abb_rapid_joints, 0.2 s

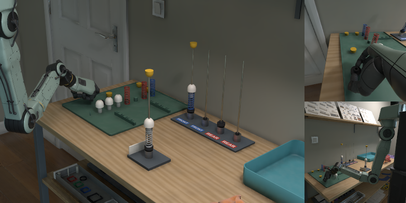R joints -45 5 105 -24 -70 76, 533 365 27, 18 47 -86, 93 -36 0, 13, tips 23 33 128, 23 79 130, 8 53 83, -13 49 74. Torso joints 644. Base. Camera -289 -1628 947, 47 79 -40, 86 -51 1
MoveAbsJ [-44.6,5.2,104.6,-24.2,-70.0,76.3], vmax, fine, tool0;
g_MoveTo 13.4;
Set_thumb [22.5,33.1,128.2];
Set_index [23.2,78.6,130.2];
Set_middle [8.0,52.8,82.6];
Set_ring [-13.3,49.0,73.9];
Set_torso [643.9];
Set_base [0.0,0.0,0.0];

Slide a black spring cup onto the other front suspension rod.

MoveAbsJ [-41.6,5.2,109.7,-22.9,-74.4,73.3], vmax, fine, tool0;
g_MoveTo 0.0;
Set_thumb [23.1,39.7,126.1];
Set_index [24.2,70.6,127.2];
Set_middle [8.0,52.8,78.6];
Set_ring [-13.3,50.0,70.9];
